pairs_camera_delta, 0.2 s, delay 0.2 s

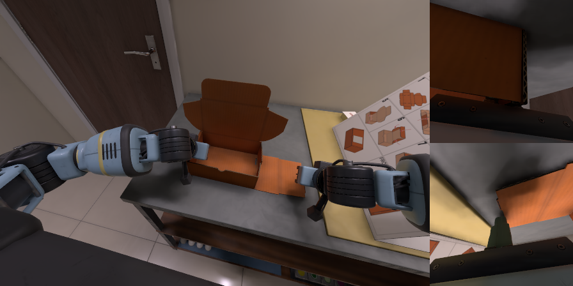R 289 104 513, 17 12 98, -96 -18 19, 0. L -62 26 577, 13 9 99, -97 -18 15, 10. Base. Head 13 47. Camera 1287, 0 -68 -73

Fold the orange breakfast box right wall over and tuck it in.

R: position x=-12 y=-31 z=-29 rotation rx=+0.1 ry=-0.6 rz=+0.0 | L: position x=-1 y=+2 z=+4 rotation rx=+1.2 ry=-0.7 rz=+0.0 grip=-2 | base forward=+0 left=+0 turn_left=+0.0
